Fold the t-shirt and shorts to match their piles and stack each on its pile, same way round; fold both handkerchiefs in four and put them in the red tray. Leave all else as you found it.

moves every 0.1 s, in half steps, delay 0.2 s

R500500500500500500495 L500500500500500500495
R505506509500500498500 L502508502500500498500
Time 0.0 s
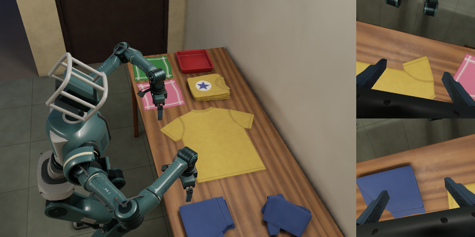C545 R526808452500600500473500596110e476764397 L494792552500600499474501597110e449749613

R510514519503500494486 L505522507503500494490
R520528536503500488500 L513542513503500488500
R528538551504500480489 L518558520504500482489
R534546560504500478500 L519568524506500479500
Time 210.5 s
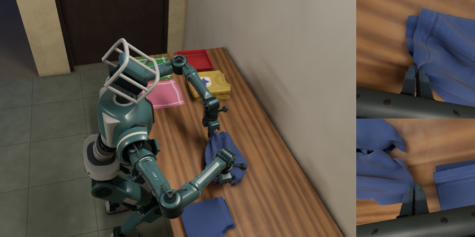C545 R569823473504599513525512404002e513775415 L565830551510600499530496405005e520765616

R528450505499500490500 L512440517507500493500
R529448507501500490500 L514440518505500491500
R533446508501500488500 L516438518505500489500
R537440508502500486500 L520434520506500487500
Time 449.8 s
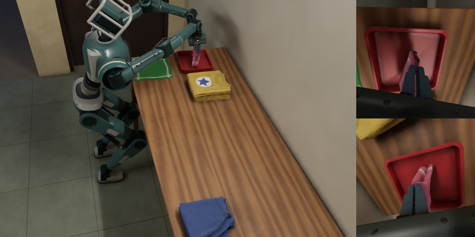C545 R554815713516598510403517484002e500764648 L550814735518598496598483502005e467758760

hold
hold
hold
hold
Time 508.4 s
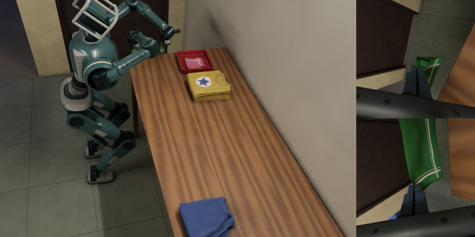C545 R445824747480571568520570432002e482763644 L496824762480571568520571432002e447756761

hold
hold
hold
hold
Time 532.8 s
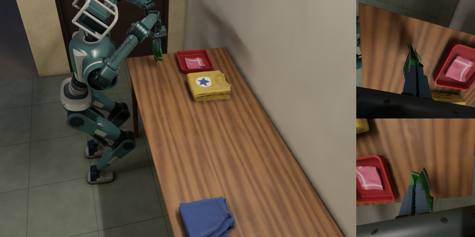C545 R491799704512599507404514474004e468728629 L483798725515599496595487527002e419750779

hold
R500500500
hold
hold
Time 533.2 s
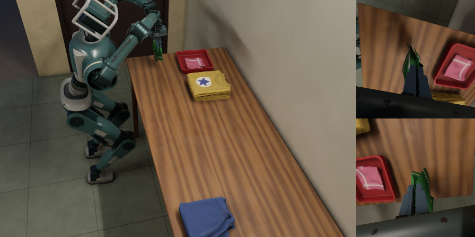C545 R491799703512599507404514474004e468727628 L484798725515599496596487526002e420750778

hold
hold
hold
B502500500
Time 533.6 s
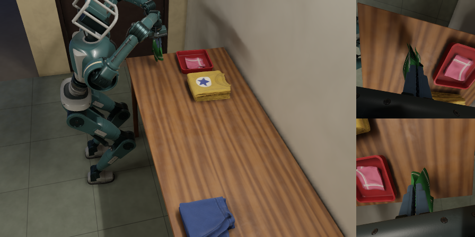C545 R491799703512599507404514474004e468727628 L484798725515599496596487526002e420750778

B510498500
B524496500
B536494500
L504502500500500500500 B538494500
B530495500
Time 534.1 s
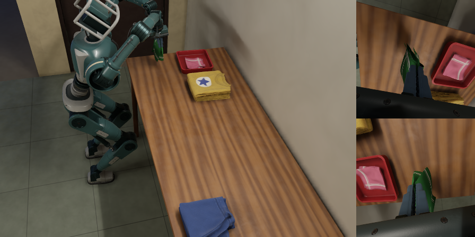C545 R495799704513599507405514474004e473727629 L488798725515599496595486526002e424750779

B514498500
hold
hold
hold
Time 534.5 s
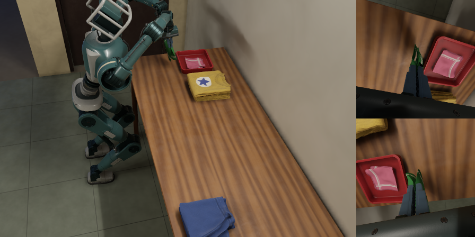C545 R509799705512599507404513474004e485727630 L501798726515599496596487526002e437750780

hold
hold
hold
hold
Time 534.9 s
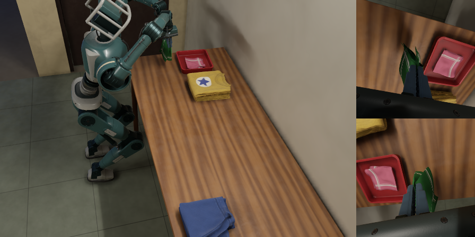C545 R507799705512599507404514474004e485727630 L500798726515599496595486526002e436750780

hold
hold
hold
hold
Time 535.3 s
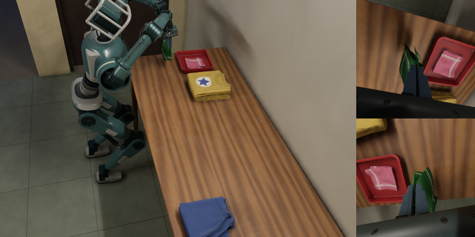C545 R507799705512599507404514474004e485727630 L500798726515599496595486526002e436750780

hold
hold
hold
hold
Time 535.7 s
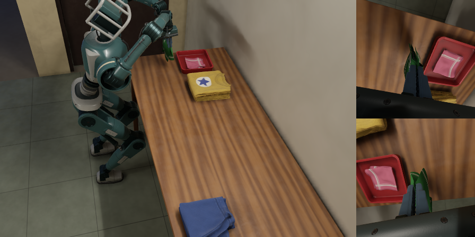C545 R507799705512599507404514474004e485727630 L500798726515599496595486526002e436750780

hold
hold
hold
hold
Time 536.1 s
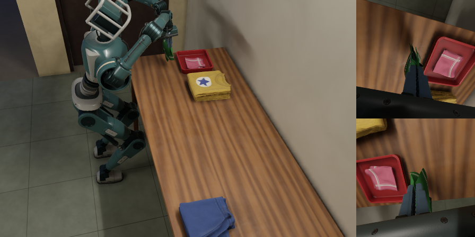C545 R507799705512599507404514474004e485727630 L500798726515599496595486526002e436750780

hold
hold
hold
hold
